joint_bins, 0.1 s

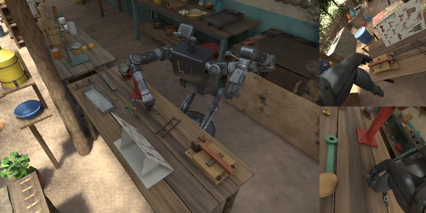R joints 111 11 -124 82 -57 95 22, 444 -114 15, 0 0 -100, -79 -61 0, 8, tips 16 34 124, 24 59 125, 7 56 125, -10 40 62, -21 40 56. L joints 41 114 7 101 114 -86 13, 352 456 397, 0 0 -100, -100 0 0, 96, tips 15 12 123, 21 -106 124, 4 -106 125, -13 -107 122, -28 -104 102. Torso joints 183. Base. Camera 1323 781 1171, -56 -49 -67, -63 78 -5

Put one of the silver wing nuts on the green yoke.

128 128 128 128 128 128 128 0 128 128 128 128 128 128 128 128 128 128 128 127 128 128 128 128 128 128 128 128 128 128 255 128 128 128 128 128 128 128 128 128 128 128 128 128 128 128 128 128 128 128
